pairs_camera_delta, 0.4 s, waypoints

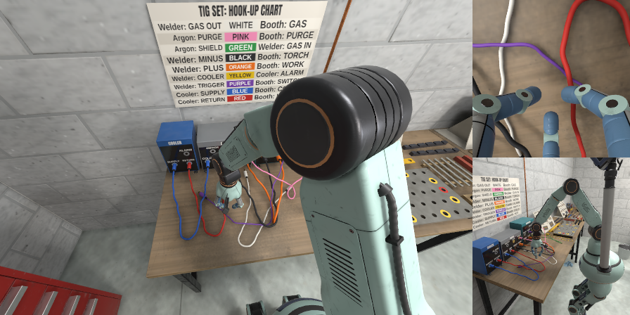R -27 183 687, -1 69 73, -82 -42 39, 27, tips 0 -21 146, 18 11 147, -19 11 146. Base. Head -8 46. Camera 685, 0 -69 -72

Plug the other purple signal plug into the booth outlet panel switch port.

position x=-113 y=-42 z=+29 rotation rx=+0.0 ry=-18.4 rz=-18.7 grip=+1 thumb thumb_x=+0 thumb_y=+0 thumb_z=+0 index index_x=+0 index_y=+0 index_z=+0 middle middle_x=+0 middle_y=+0 middle_z=+0 | base forward=+0 left=+0 turn_left=+0.0
